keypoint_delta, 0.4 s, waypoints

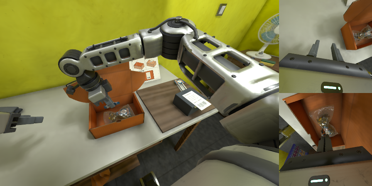R -121 320 282, 30 95 10, -35 1 94, 2. L -364 285 185, 6 81 58, 99 0 -11, 40. Base. Head -26 42. Camera 445, 0 67 74, 100 0 0

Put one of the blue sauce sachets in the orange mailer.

R474558495500500497497500505 L500500500500500500500500500 B500500500
